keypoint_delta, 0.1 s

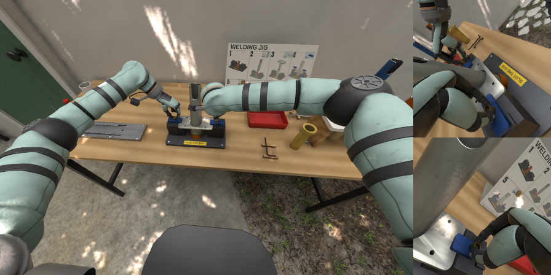R 41 430 424, -1 100 0, 33 1 94, 2, tips 12 29 104, 14 49 105, 5 37 54. L -143 428 439, 0 100 1, -100 0 10, 2, tips 13 -29 103, 15 -50 105, 5 -37 53. Base. Head 5 45. Camera 1352, -1 79 61, 100 1 0

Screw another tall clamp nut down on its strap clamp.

R499499500502500506502500496t501500500i500501500m500500501 L500500500505501502495501499t500500500i500500500m500500501 B500500500 E499501
